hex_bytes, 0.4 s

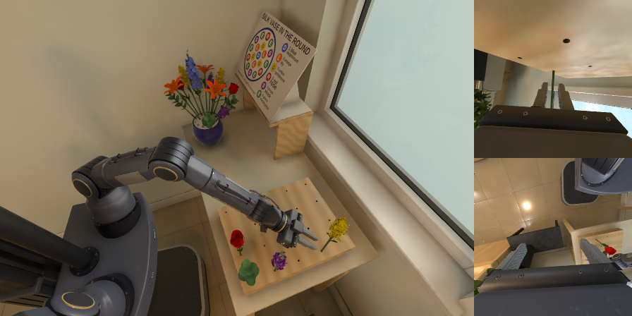R -156 398 -113, 0 100 0, -20 0 98, 110. L 210 759 246, 81 50 -32, 36 0 93, 21. Base. Camera 806, -4 77 63, 100 6 0

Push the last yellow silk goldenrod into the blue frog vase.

800800800800800800000810806847800800800D02800800800
